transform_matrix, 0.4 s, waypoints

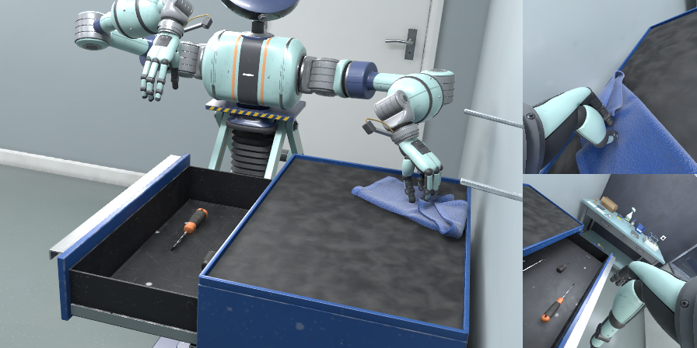R 516 -89 342, 0 0 -100, 100 0 0, 96, tips 15 -12 123, 21 106 124, 4 106 125, -13 107 122. L 559 551 181, 2 5 -100, -53 -85 -5, 3, tips 15 -34 124, 16 -59 125, 6 -44 75, -10 -40 66. Camera 1979 574 779, -89 -25 -38, -29 96 6
right matrix: 0.001 1.000 0.000 0.516 1.000 -0.001 -0.002 -0.089 -0.002 0.000 -1.000 0.342; gripper: 0.096; thumb: 0.015 -0.012 0.123; index: 0.021 0.106 0.124; middle: 0.004 0.106 0.125; ring: -0.013 0.107 0.122
left matrix: 0.847 -0.531 0.015 0.559 -0.531 -0.846 0.048 0.551 -0.012 -0.049 -0.999 0.181; gripper: 0.003; thumb: 0.015 -0.034 0.124; index: 0.016 -0.059 0.125; middle: 0.006 -0.044 0.075; ring: -0.010 -0.040 0.066

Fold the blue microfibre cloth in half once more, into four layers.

right matrix: 0.001 1.000 0.000 0.517 1.000 -0.001 -0.002 -0.089 -0.002 0.000 -1.000 0.341
left matrix: 0.847 -0.532 0.015 0.563 -0.532 -0.846 0.048 0.558 -0.013 -0.049 -0.999 0.180; gripper: 0.017; thumb: 0.015 -0.024 0.124; index: 0.014 -0.071 0.126; middle: 0.006 -0.043 0.075; ring: -0.010 -0.040 0.067
